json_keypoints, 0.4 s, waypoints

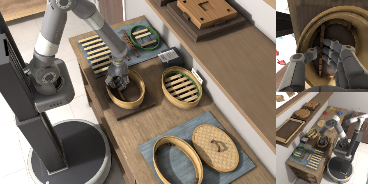R 410 -17 881, -12 -1 -99, 99 7 -12, 5, tips 0 -17 176, 30 12 178, 0 12 178, -30 12 178. Base. Camera 148 -1014 2134, 23 57 -79, 93 -37 0
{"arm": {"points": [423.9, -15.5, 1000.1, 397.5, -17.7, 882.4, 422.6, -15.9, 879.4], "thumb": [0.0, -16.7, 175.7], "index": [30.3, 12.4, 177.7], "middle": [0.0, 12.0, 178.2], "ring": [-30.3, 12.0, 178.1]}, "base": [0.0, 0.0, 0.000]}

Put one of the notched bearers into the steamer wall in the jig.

{"arm": {"points": [424.1, -15.4, 999.8, 394.7, -17.8, 882.4, 425.4, -15.7, 878.8], "thumb": [0.0, -20.0, 176.0], "index": [30.3, 15.8, 177.9], "middle": [0.0, 15.5, 178.3], "ring": [-30.3, 15.4, 178.3]}, "base": [0.2, 0.0, 0.000]}
